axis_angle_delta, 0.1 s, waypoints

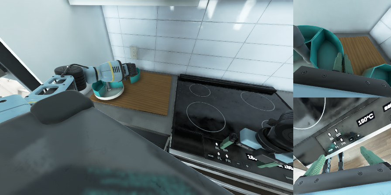R 380 -207 1015, 0 0 -100, 0 -100 0, 110. L 534 588 1005, 10 81 -58, 99 -11 3, 5. Base. Head 32 45. Camera 92 43 1438, 60 37 -71, 53 -85 0

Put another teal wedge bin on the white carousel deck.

right position: 0.0 0.0 0.0; rotation: -0.89 0.44 0.15 0.1
left position: 0.1 0.0 -0.2; rotation: 0.24 0.33 0.91 0.7; gripper: 0.0
base: 0.1 0.0 0.0
head: -0.1 0.0
